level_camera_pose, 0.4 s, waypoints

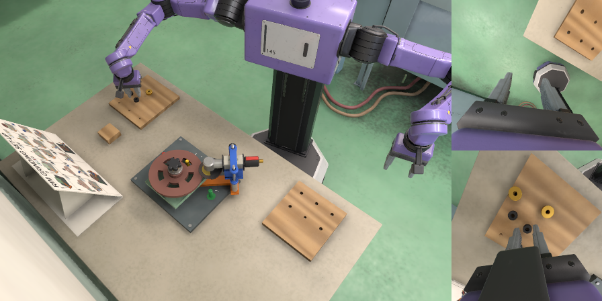R -413 1084 1038, -1 98 21, 100 0 6, 26. L 468 943 574, 0 100 0, -91 0 42, 59. Base. Camera 1965, -3 82 57, 100 4 0
R397771509499598521600500506026 L617736394500600500409500542059 B500500500

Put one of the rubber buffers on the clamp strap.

R397778510499598521600500506034
